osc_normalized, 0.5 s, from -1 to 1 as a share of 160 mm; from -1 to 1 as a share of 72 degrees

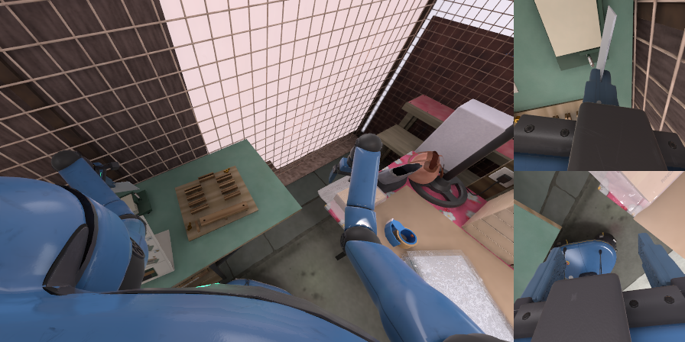R 617 -234 227, 0 0 -100, 0 -100 0, 94. L 369 733 214, 19 15 -97, 88 42 23, 1. Base. Camera 102 18 903, 57 14 -81, 24 -97 0

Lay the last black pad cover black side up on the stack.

[0.000, 0.000, 0.000, 0.000, 0.000, 0.000, -1.00, -0.214, 0.293, -0.188, -0.021, -0.039, 0.243, 1.00, 0.000, 0.000, 0.000]
